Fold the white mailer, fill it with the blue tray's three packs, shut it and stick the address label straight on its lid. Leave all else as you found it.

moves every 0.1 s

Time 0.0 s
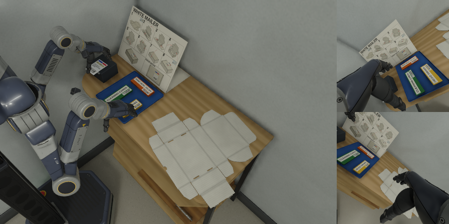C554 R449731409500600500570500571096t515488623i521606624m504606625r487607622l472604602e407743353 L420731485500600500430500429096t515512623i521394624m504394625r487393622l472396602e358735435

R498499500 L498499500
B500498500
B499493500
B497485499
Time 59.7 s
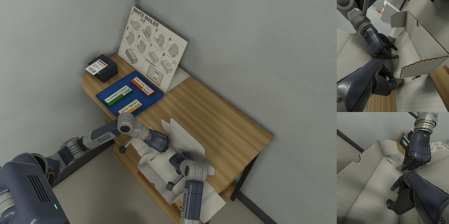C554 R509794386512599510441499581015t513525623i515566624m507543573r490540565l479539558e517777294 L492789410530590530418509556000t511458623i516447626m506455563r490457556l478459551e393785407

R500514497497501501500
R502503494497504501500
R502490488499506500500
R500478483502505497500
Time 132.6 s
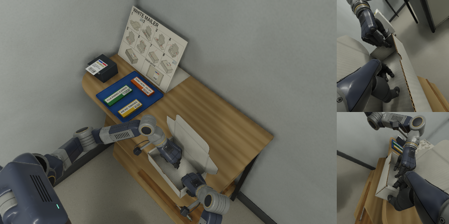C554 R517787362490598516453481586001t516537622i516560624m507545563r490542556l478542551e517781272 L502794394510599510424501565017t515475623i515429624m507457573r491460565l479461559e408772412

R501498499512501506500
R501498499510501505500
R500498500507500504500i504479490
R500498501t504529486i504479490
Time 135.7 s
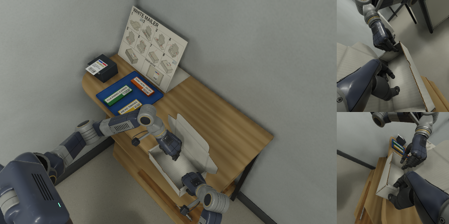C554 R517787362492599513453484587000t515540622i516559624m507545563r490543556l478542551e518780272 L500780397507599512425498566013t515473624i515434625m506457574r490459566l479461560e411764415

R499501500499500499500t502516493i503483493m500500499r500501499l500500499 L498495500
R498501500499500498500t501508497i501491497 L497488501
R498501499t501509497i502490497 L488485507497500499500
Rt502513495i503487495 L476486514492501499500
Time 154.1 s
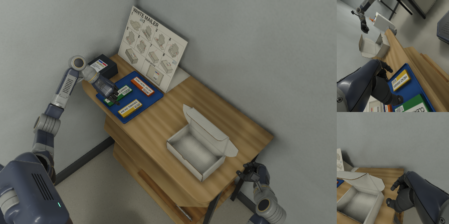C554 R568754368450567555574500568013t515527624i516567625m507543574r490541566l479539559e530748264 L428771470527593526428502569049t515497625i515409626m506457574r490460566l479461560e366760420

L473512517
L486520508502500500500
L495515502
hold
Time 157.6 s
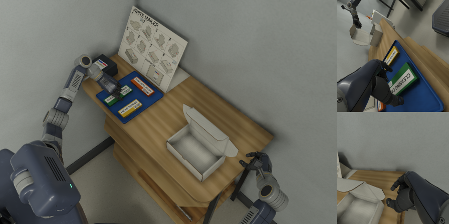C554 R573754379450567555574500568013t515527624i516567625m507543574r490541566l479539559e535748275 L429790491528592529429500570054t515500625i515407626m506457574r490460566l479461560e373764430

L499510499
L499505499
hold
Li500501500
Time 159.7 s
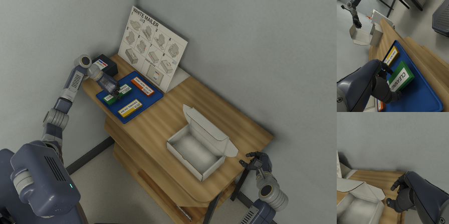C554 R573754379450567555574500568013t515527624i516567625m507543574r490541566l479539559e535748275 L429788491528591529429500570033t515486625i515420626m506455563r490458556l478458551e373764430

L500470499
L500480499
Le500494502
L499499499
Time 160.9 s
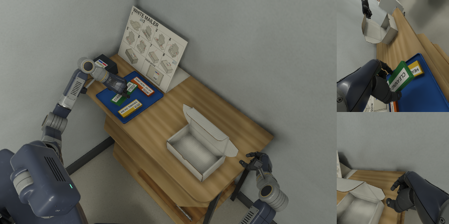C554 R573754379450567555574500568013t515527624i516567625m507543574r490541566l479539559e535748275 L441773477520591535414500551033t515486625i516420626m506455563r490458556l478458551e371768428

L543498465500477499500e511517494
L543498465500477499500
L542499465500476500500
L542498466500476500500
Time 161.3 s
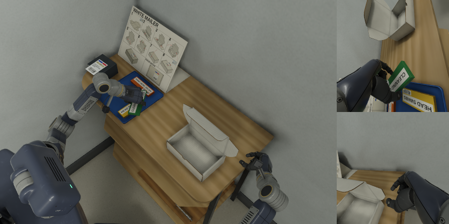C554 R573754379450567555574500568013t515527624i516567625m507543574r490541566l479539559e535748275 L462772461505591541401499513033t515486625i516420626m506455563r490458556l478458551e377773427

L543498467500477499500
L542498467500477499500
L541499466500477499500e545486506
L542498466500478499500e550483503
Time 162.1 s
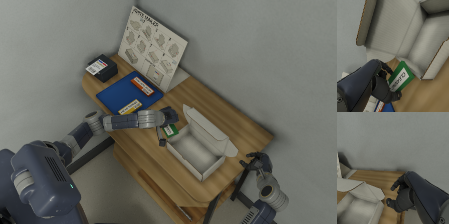C554 R573754379450567555574500568013t515527624i516567625m507543574r490541566l479539559e535748275 L498772431482591536411500455033t515486625i516420626m506455563r490458556l478458551e418763426

L536499463500489500500e549486478
L536499463500489500500e548485473
L536499463500489500500e545485469
L536500463500489499500e543484465
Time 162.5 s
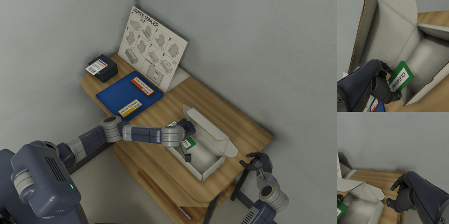C554 R573754379450567555574500568013t515527624i516567625m507543574r490541566l479539559e535748275 L515772414475591532420499440033t515486625i516420626m506455563r490458556l478458551e439756415

L532504467500491499500e535487466
L527509473500493499500
L520519483500496500500
L513527492
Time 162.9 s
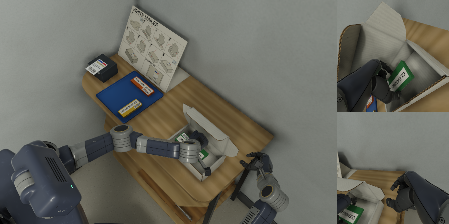C554 R573754379450567555574500568013t515527624i516567625m507543574r490541566l479539559e535748275 L525777404472591530426499433033t515486625i516420626m506455563r490458556l478458551e451753401

L509530496500500499500
L507528497
L504522498
L500515500
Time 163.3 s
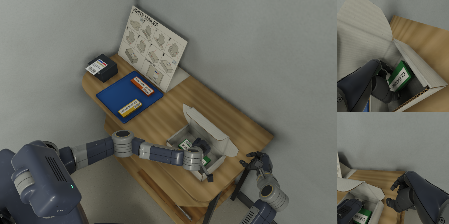C554 R573754379450567555574500568013t515527624i516567625m507543574r490541566l479539559e535748275 L529789403473591530426500433033t515486625i516420626m506455563r490458556l478458551e452758398

L499512500
L499511500t499485498r500499500
L499507500
hold
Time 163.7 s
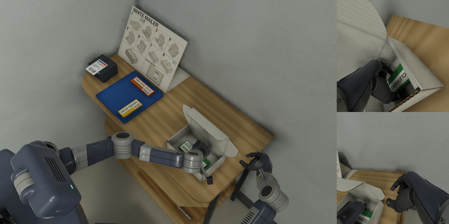C554 R573754379450567555574500568013t515527624i516567625m507543574r490541566l479539559e535748275 L529793403473592530426500433033t514486625i515421626m506455563r490457556l478458551e451760398

hold
Lt501493499i501508499
Lt501500500i500501500
Lt500501500i500498500
Lt500502500i500497500
Lt500503500i500495500
Lt500507500i500491500m500501503r500501502l500501501
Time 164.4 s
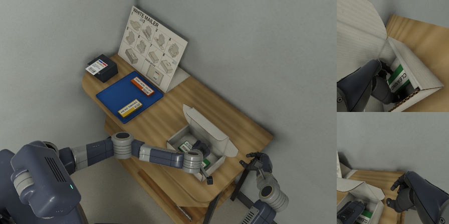C554 R573754379450567555574500568013t515527624i516567625m507543574r490541566l479539559e535748275 L529793403473592530426500433038t514489624i515419625m506455563r490457556l478458550e451760398

Lt500508500i500488500m500501506r500502505l501503503
Lt501506500i501489500r500501504l500502504
Li501492499m500500506r500502506l501502504
Lm500500505r500501505l501500505
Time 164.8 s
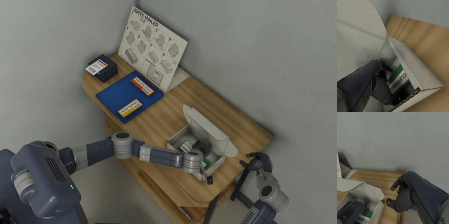C554 R573754379450567555574500568013t515527624i516567625m507543574r490541566l479539559e535748275 L529794403473592530426500433051t514497625i515406625m506456569r490459561l478461554e451760398

L498497500t501498500i500501500m500501505r500501505l501500505
L498493500t501492500i500510501m500501502r500500502l500500502
L497484500t501486500i500516501m500500497r500500497l500499498
L495474500t500502500i500502500m500500501r500500501l500500501e503486504
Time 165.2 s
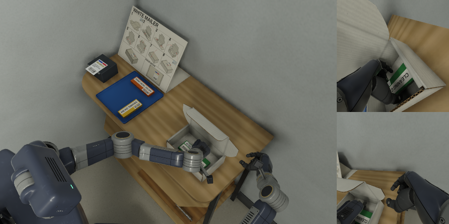C554 R573754379450567555574500568013t515527624i516567625m507543574r490541566l479539559e535748275 L529790403473591530426500433040t515490625i516414626m506457573r490460564l478461558e451759398

L493466500
L491461501t499509500r500500502
L484465507500502500500r500500501
L475476518500505500500
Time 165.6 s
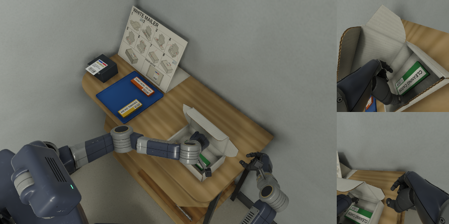C554 R573754379450567555574500568013t515527624i516567625m507543574r490541566l479539559e535748275 L525775404474592530425500434048t515496625i515410625m506457574r490460566l478461559e451753402

L467487529500507500500
L462495536500509501500e464511537
L460498538500510501500e459511536
L460498538500510500500e456513531
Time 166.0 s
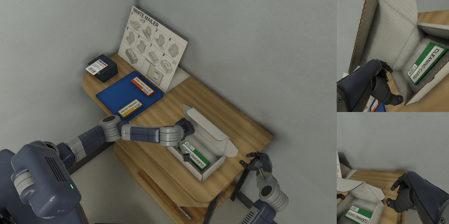C554 R573754379450567555574500568013t515527624i516567625m507543574r490541566l479539559e535748275 L510772419478591534417500445049t515497625i515410625m506457574r490460566l478461560e435757418

L460498537500510500500e454514526
L460498537499511500500e453513522
L461499535498514501500e450514518
L462501533498518501500e449515512
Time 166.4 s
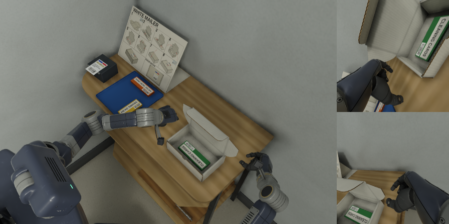C554 R573754379450567555574500568013t515527624i516567625m507543574r490541566l479539559e535748275 L493771435484592536408499461049t515497625i516410625m506457574r490460566l478461560e414764428

L462502530497522500500e449516507
L462503528495526501500
L463504527495527501500
L464504527495527501500
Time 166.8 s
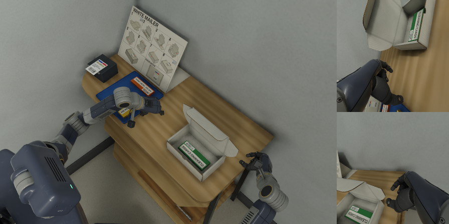C554 R573754379450567555574500568013t515527624i516567625m507543574r490541566l479539559e535748275 L477773448497594535400497497049t515497625i516410625m506457574r490460566l478461560e392770429

L464504527495528501500
L464504527495528501500
L464504527495528501500
L464504527495528501500
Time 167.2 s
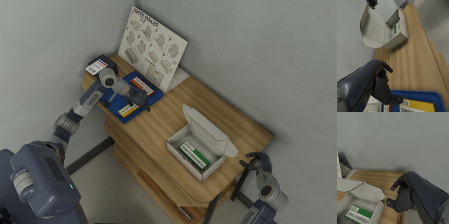C554 R573754379450567555574500568013t515527624i516567625m507543574r490541566l479539559e535748275 L462775460508596526408498539049t515497625i516410625m506457574r490460566l478461560e383770429

L465504527496528501500
L465504528496528502500
L473503521497522502500
L487501509498510501500
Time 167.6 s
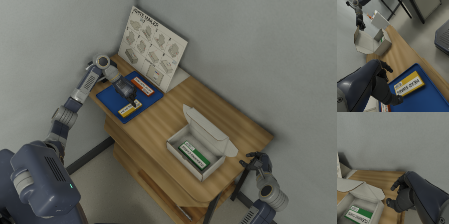C554 R573754379450567555574500568013t515527624i516567625m507543574r490541566l479539559e535748275 L448777471515598515430500571049t515497625i516410625m506457574r490460566l478461560e383761433

hold
L500499498501500500500
hold
hold
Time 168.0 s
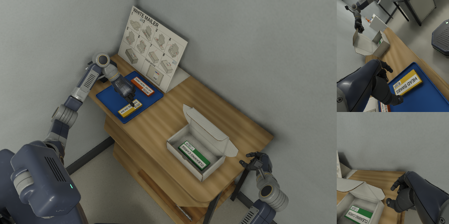C554 R573754379450567555574500568013t515527624i516567625m507543574r490541566l479539559e535748275 L447777471515598514431500573049t515497625i516410625m506457574r490460566l478461560e383761433

L501511501t500499500i499503500e500501500
L503522502t501494500i500508500m500500498r500500498l500500499
L502525501t500499500i500502500m500499500r500500499l501500500
L501522500i500498500r500500501
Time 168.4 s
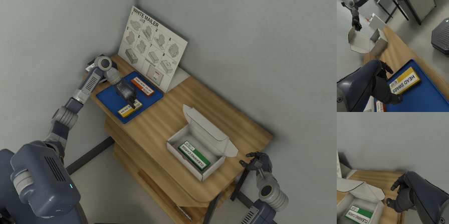C554 R573754379450567555574500568013t515527624i516567625m507543574r490541566l479539559e535748275 L448784472515598514431500573043t515494625i515415625m506456573r490460565l479461559e382764432

L500519499m500500501r500500501
L500517500500500500500
L499513499
L499509499
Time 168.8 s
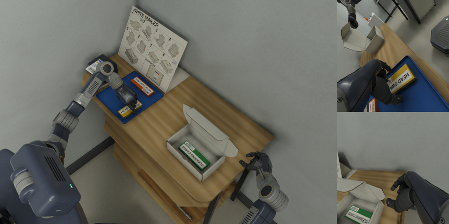C554 R573754379450567555574500568013t515527624i516567625m507543574r490541566l479539559e535748275 L449792472515598514431500573047t515496625i515411625m506456574r490460566l479461560e382767430

L499505499
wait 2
Lt501499500
Lt501497500i500504500
Lt500490500i500512500
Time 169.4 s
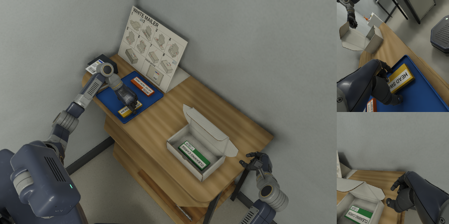C554 R573754379450567555574500568013t515527624i516567625m507543574r490541566l479539559e535748275 L449793472515598514431500573047t514496625i515411625m506456574r490460566l479461560e382768430

L500500499t500489500
Lt501489500i501511500
Lt501491500
Lt501499500
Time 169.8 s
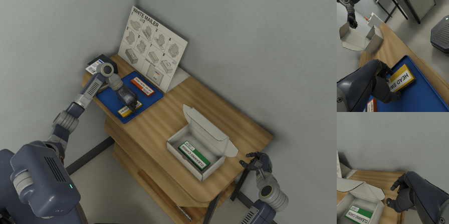C554 R573754379450567555574500568013t515527624i516567625m507543574r490541566l479539559e535748275 L449793472515598514431500573031t514486625i515423625m506456574r490460566l479461560e382768430

Lt501494499i501509499m500500498r500500498l500500498
Lt501489499i501514498m500500497r500500497
Lt501488498m500500497r500500497l500500497
Lt501485498i501516497m500500497r500500497
L500501499m500500497r500500497l501499497
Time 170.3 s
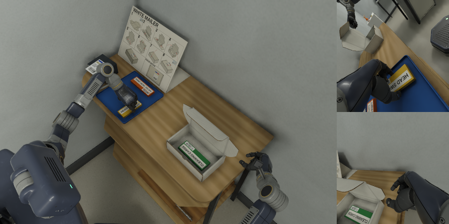C554 R573754379450567555574500568013t515527624i516567625m507543574r490541566l479539559e535748275 L449793472515598514431500573029t514485624i514425625m506456570r490460562l479461556e382768430

Lt501485498i502516497m500500497r500500497
Lm500500497r500500497l500499498
L500501499m500500497r500499497l500500498
L500500499
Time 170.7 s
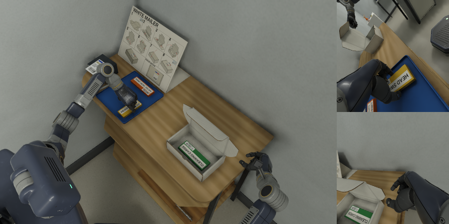C554 R573754379450567555574500568013t515527624i516567625m507543574r490541566l479539559e535748275 L449793472515598514431500573029t514485624i515426625m506456567r490460559l479460554e382768430

L500498499m500500497r500499498l500499498
L500495498
L500489499
L500482499m500499498r500499499l500499499
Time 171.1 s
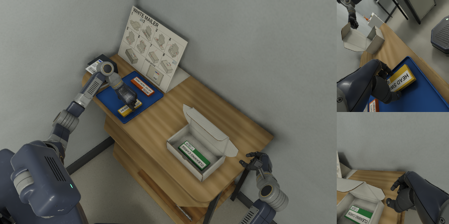C554 R573754379450567555574500568013t515527624i516567625m507543574r490541566l479539559e535748275 L449790472515598514431500573029t514485624i515426625m506456564r490459557l478459552e383767430

L499475499
L499472499e501483507
L500481499r499499499
hold
